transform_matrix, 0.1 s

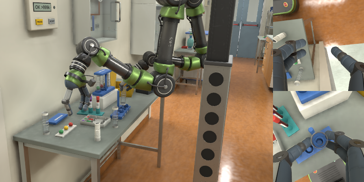R 393 -79 151, 53 -22 -82, -39 -92 0, 24, tips 0 -20 145, 12 21 147, -12 21 147. L 364 490 222, 0 0 -100, 21 98 0, 50, tips 0 35 146, 12 -33 146, -12 -33 146. Base. Camera -166 1354 593, 31 -91 -28, -94 -33 3
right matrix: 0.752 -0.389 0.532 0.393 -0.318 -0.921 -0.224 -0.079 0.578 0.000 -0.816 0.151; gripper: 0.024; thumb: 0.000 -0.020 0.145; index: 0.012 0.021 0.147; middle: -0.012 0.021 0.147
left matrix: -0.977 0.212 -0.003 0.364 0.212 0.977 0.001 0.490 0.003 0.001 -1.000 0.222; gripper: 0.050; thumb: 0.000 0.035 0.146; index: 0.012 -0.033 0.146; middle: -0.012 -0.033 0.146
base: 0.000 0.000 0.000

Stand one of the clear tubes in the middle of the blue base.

right matrix: 0.753 -0.385 0.533 0.393 -0.317 -0.923 -0.219 -0.078 0.576 -0.003 -0.817 0.147; gripper: 0.009; thumb: 0.000 -0.013 0.143; index: 0.012 0.014 0.145; middle: -0.012 0.014 0.145
left matrix: -0.977 0.212 -0.002 0.364 0.212 0.977 0.001 0.490 0.002 0.000 -1.000 0.222; thumb: 0.000 0.034 0.145; index: 0.012 -0.034 0.146; middle: -0.012 -0.034 0.146
